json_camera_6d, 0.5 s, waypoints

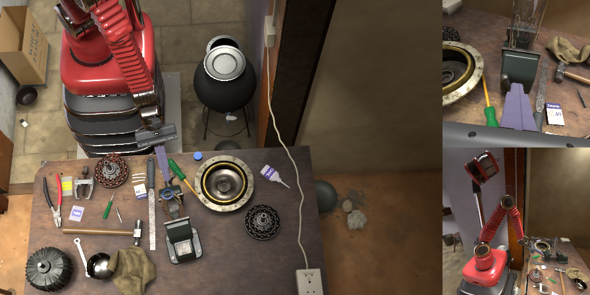R -177 94 1637, 21 95 25, -97 23 -9, 0. Camera 2101, -2 -39 -92
{"arm": {"position": [-0.177, 0.094, 1.637], "rotation": [0.142, 0.227, -0.964, -0.968, 0.234, -0.087], "gripper": 0.000}}

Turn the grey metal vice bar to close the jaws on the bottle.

{"arm": {"position": [-0.150, 0.096, 1.667], "rotation": [0.141, 0.220, -0.965, -0.966, 0.244, -0.085], "gripper": 0.000}}
